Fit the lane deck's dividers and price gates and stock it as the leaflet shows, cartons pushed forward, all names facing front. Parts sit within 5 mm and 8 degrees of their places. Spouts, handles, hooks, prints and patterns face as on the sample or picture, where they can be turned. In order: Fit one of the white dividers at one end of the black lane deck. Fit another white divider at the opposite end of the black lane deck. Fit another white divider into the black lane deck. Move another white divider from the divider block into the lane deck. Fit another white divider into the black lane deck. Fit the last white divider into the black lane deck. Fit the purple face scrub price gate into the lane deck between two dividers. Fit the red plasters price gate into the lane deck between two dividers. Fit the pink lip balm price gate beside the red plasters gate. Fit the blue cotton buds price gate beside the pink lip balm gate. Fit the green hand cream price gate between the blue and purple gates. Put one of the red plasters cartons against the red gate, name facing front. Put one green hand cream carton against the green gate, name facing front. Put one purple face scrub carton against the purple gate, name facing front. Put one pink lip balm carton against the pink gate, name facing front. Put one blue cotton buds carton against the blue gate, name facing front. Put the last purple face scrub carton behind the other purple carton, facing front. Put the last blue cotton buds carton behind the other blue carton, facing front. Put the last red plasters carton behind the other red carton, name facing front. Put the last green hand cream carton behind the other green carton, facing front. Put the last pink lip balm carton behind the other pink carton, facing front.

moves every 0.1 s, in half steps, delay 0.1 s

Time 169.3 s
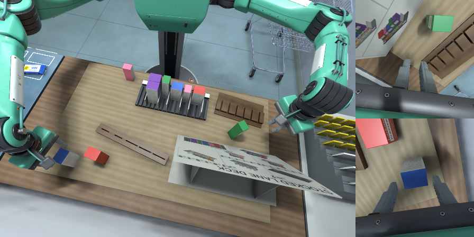C567 R407651271500600499463499407063e387589363 L596637298500600500472500596017e637595380

hold
hold
R499510502500498500497
R499526502501496498496
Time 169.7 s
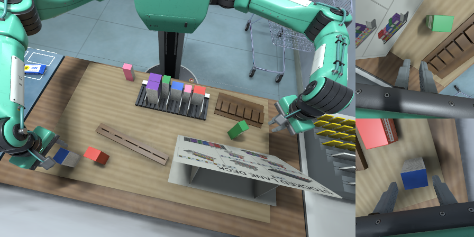C567 R407653270500600499464499407060e387589362 L596637298500600500472500596017e637595380

R499544502501498498497
R499548502500500500500
R500532504500500500497
hold
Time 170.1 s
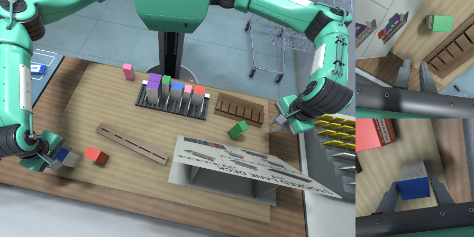C567 R407662270500600500465500406054e387594362 L596637298500600500472500596017e637595380

R501498503500500500497
hold
R499498502500500500497
hold
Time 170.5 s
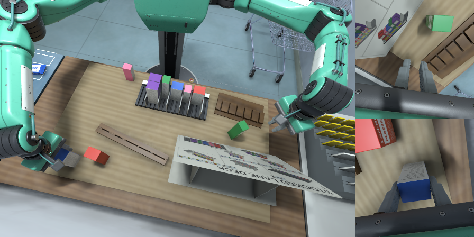C567 R407662270500600501465501406049e387594361 L596637298500600500472500596017e637595380

R498498504497500501497
hold
R498498504500500500500
hold
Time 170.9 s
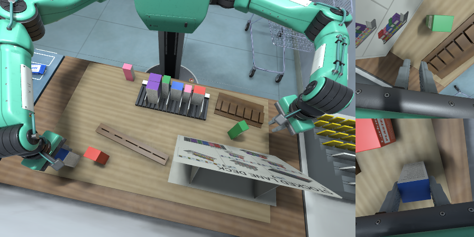C567 R407662271500600500465500406048e387594362 L596637298500600500472500596017e637595380

R501498503
hold
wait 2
R499488502
R499472502
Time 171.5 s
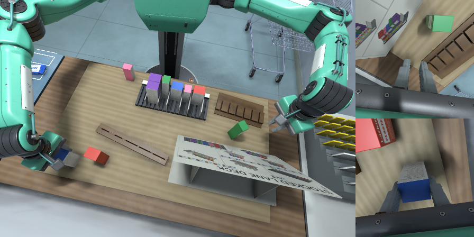C567 R407661270500600500465500406048e387594362 L596637298500600500472500596017e637595380

R503440504
R509410509500504500500
R528394524500512500500e507444508
R552394538500520500500
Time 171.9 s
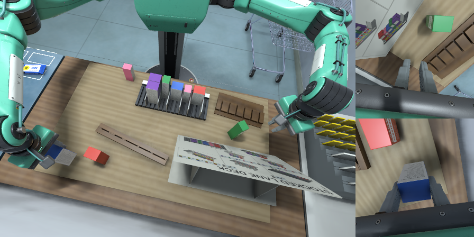C567 R410644272500600500461500408048e387585364 L596637298500600500472500596017e637595380

R573400551500528500500
R583414558500534500500
R593430564500538500500
R602452568501540498500
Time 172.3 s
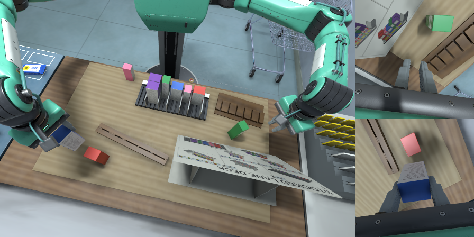C567 R428625284499600499440499420048e386572369 L596637298500600500472500596017e637595380

R605474572501542498500e517462506
R607490573500542500500e523464503
R608498574500544500500e529472497
R607500575503544499500e537472494
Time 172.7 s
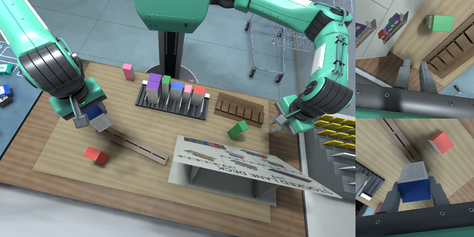C567 R451622300499600499417499444048e389564371 L596637298500600500472500596017e637595380

R607498573501542498500e542470492
R607500573501542498500e549470492
R607498573501544498500
R607498573500544500500
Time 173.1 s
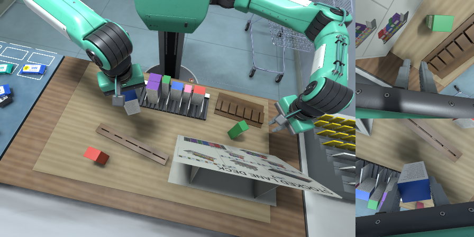C567 R474622315499600500404499473048e399556370 L597637298500600500472500596017e637595380

R608498574500544500500
R604498574500542500500
R596498567501540498500e575466498
R587498563501536498500
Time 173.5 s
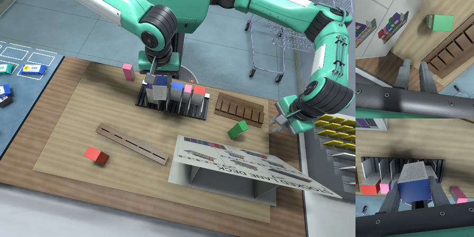C567 R497622331499600500400499504048e414548370 L597637298500600500472500596017e637595380

R562500545500526500500
R535504527500516500500
R514522512
R500540504
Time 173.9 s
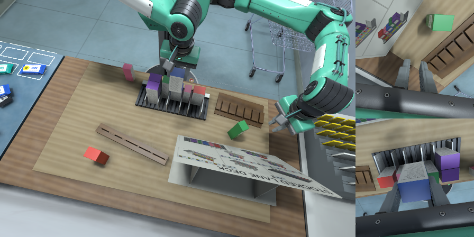C567 R507625338499600500402499518048e423545370 L597637298500600500472500596017e637595380

R496538503
R499524502
R499510502
R498502504
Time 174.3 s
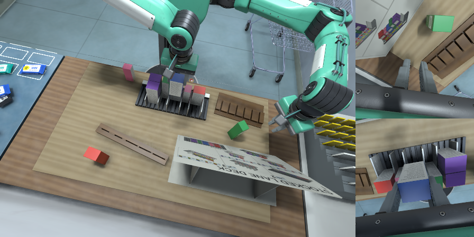C567 R507631337499600500402499518048e424548368 L597637298500600500472500596017e637595380

hold
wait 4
R496498503
hold
hold
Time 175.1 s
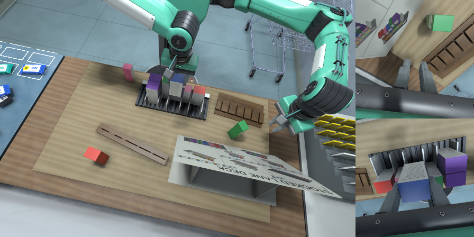C567 R507631338499600500402499518048e423548368 L597637298500600500472500596017e637595380

hold
R496506498499502497500
R495516493497502496500
R494536495
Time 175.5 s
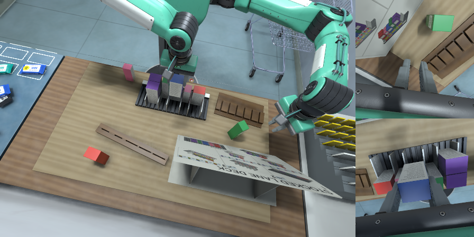C567 R507633337500600499402500519048e423549367 L597637298500600500472500596017e637595380

R496554500
R499570502
R499576502
R499570506
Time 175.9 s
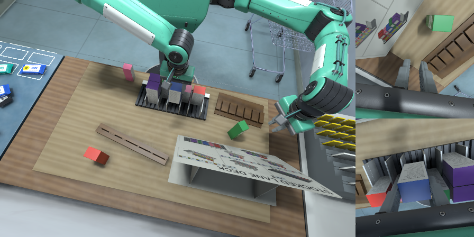C567 R506648336500600499402501519048e425555363 L597637298500600500472500596017e637595380

R498556508
R498538508e516514490
R499522506e512508495
R498508504
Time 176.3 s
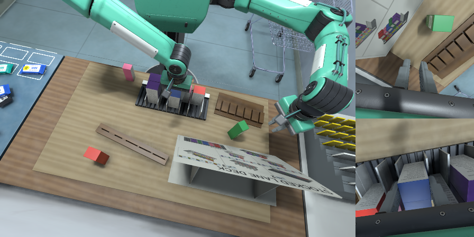C567 R507657337500600499402501519048e427558361 L597637298500600500472500596017e637595380

hold
hold
R497500501500500500515
hold
hold
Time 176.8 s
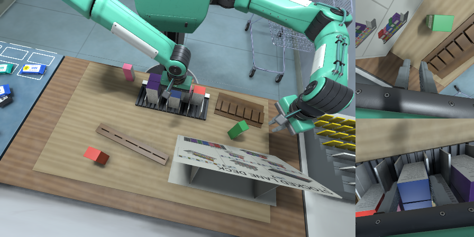C567 R507658337501600499402501519063e427558361 L597637298500600500472500596017e637595380

hold
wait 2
R499488502
R499472502
R497446501
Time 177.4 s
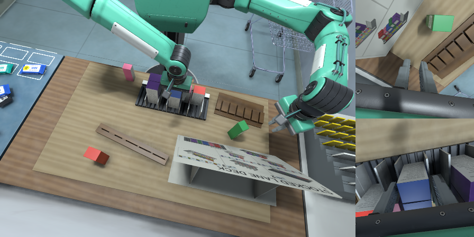C567 R507656337500600499402500518063e427557362 L597637298500600500472500596017e637595380

R494428499
R481432488500502500500
R464452475
R440476451500504500500
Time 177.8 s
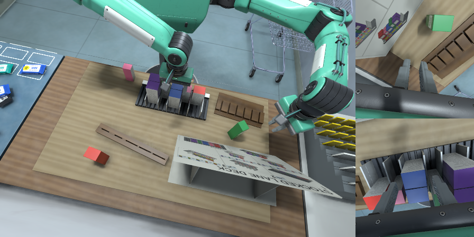C567 R504643335500600499402500519063e421553365 L597637298500600500472500596017e637595380

R418492431500506500500
R406500425502506501500
R405502422500506500500
R405506422499506502500e458526499
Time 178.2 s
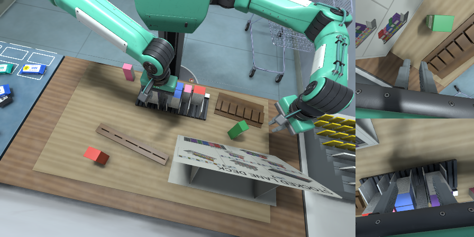C567 R487641320500600500403500523063e408557365 L596637298500600500472500596017e637595380

R407512423499506502500e467530494
R408516421500506500500e471536492
R403522421500506500500
R403522421499506502500
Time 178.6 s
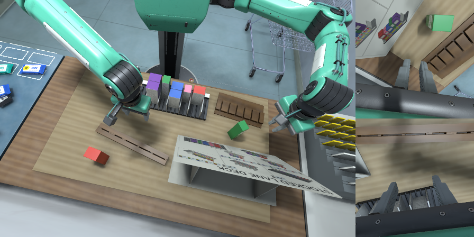C567 R467644302500600500404500528063e401564364 L597637298500600500472500596017e637595380

R407520423
R407516423499504502500
R410514425500506500500
R419510434498506499500
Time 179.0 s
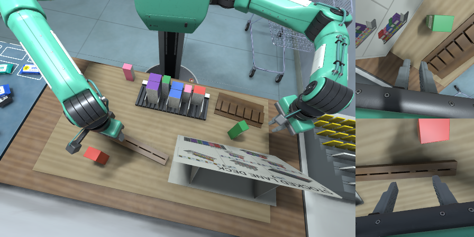C567 R446649284499600501405499531063e398574361 L597637298500600500472500596017e637595380

R434506446497504501500
R457502465
R481498484499502502500
hold
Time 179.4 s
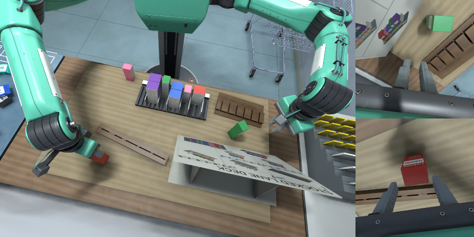C567 R434650273500600501406499534063e400579359 L596637298500600500472500596017e637595380

R497498501
hold
hold
R501510503498500499497
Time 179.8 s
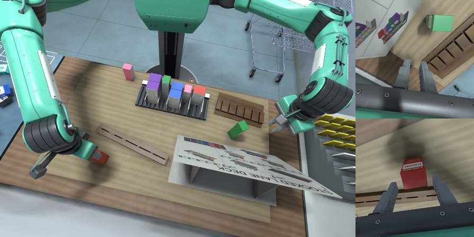C567 R434650273499600501406499534063e400579359 L597637298500600500472500596017e637595380

R501526503
R498544504498500499497
R498550504e497540489
R498534504501500498497e497536492
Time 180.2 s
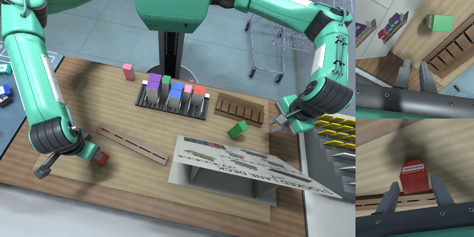C567 R434658273499600500406499534057e398583358 L597637298500600500472500596017e637595380

hold
R499498502498500499497
hold
R499498502500500500497
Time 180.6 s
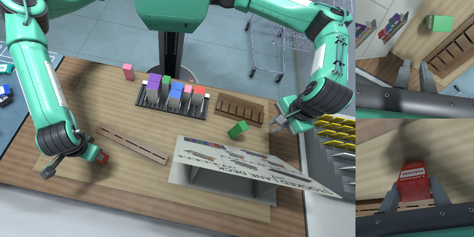C567 R434660273500600500406500534051e398585358 L596637298500600500472500596017e637595380

hold
R498498504500500500497
hold
hold
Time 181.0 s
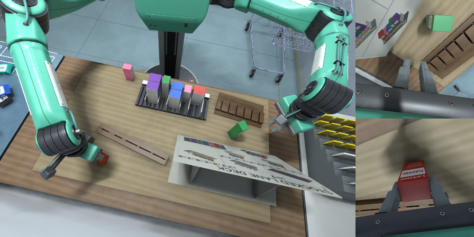C567 R434660273500600500406500534048e398585358 L597637298500600500472500596017e637595380

hold
hold
R499488502
R501472503500498500500
R508440506500492500500
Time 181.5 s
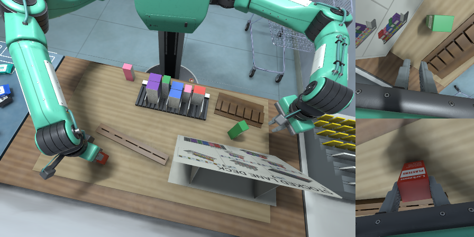C567 R434658273500600500406500534048e398584358 L596637298500600500472500596017e637595380

R519412516500480500500
R543398531500458500500
R568400544500436500500
R585416553500418500500
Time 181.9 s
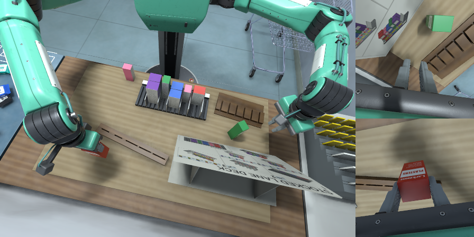C567 R443638279500600500400500503048e398574361 L596637298500600500472500596017e637595380

R591434558500408500500e520468506
R598458564500402500500e524476501
R598482564500402500500
R599494565500402500500
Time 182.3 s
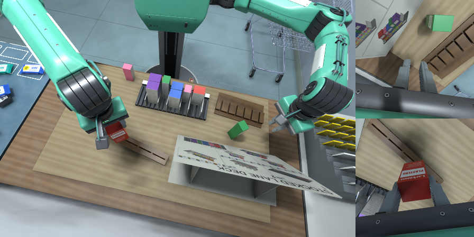C567 R464628292500600499423499437048e402568362 L597637298500600500472500596017e637595380

R601498566500400500500
R601500566501400498500
R599500565501400498500e546506481
R599498565500400500500
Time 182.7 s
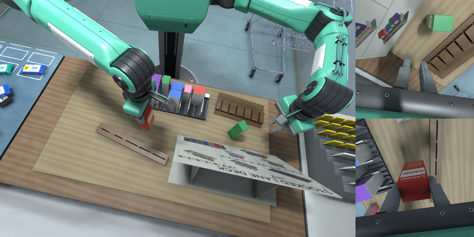C567 R487629306500600499488499401048e409569359 L597637298500600500472500596017e637595380

R599496565500402500500
R601498566501400498500
R598500564501400498500
R599498562500400500500e574512484
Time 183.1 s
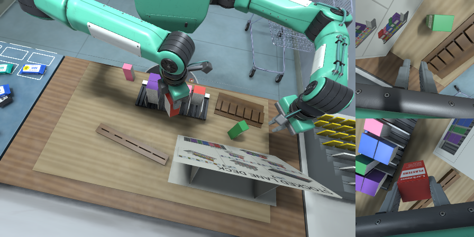C567 R509629319500600500559499419048e422571355 L597637298500600500472500596017e637595380

R598498564500402500500e579512487
R583498556500416500500e570512491
R567498545501432498500
R540498527501456498500
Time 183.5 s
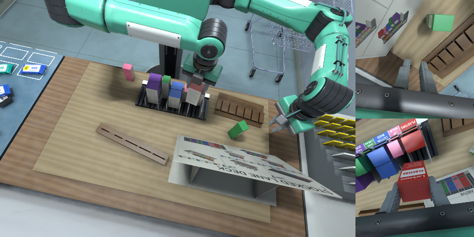C567 R528629331500600500596500472048e436573354 L597637298500600500472500596017e637595380

R520498515501478498500
R505498507500492500500
hold
hold
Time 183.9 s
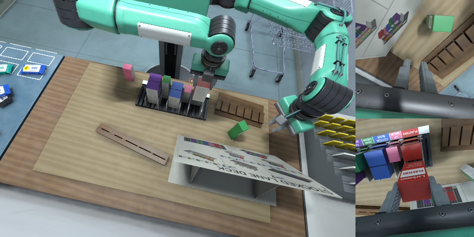C567 R531629333500600500598500482048e439573353 L596637298500600500472500596017e637595380

hold
R496504498
R496516495
R496536498
R497554501
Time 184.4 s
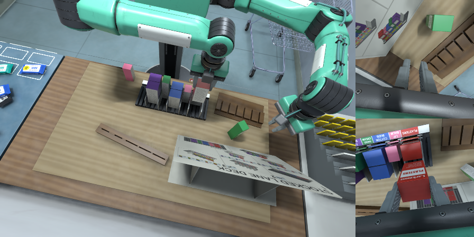C567 R531632332500600500598500482048e439576352 L597637298500600500472500596017e637595380

R496570503
R498580504
R497574505
R499558506e505526494
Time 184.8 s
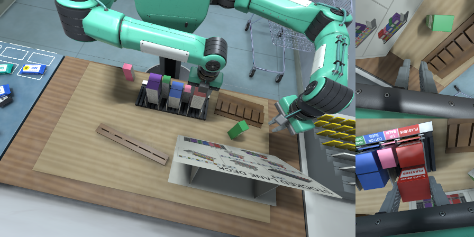C567 R530648332500600501598500482048e439584350 L597637298500600500472500596017e637595380

R499542506
R499524506
R497510505
hold
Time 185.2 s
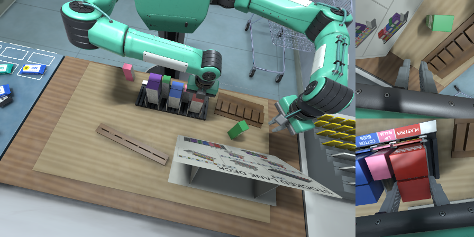C567 R531656333500600500598500482048e439587350 L597637298500600500472500596017e637595380

hold
R497500501499500502515
hold
hold
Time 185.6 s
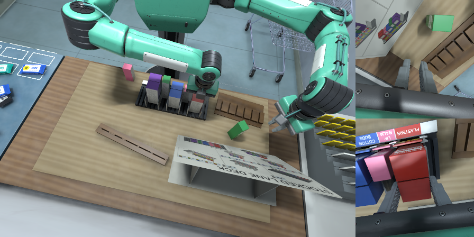C567 R531656333500600500598500482063e440586350 L597637298500600500472500596017e637595380

hold
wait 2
R498486504
R498472504 L496498503500500500535
R497444501 L490498506500498500500
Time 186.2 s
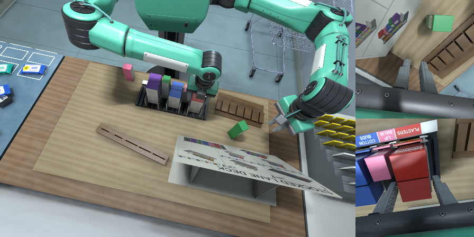C567 R530655333499600500598501482063e439585350 L597637298500600500472500596017e637595380

R494420499 L478502509498496499500
R474422493 L450512515498492499500
R449436485 L425522520500488500500
R418464471501500498500 L416528520500486500500
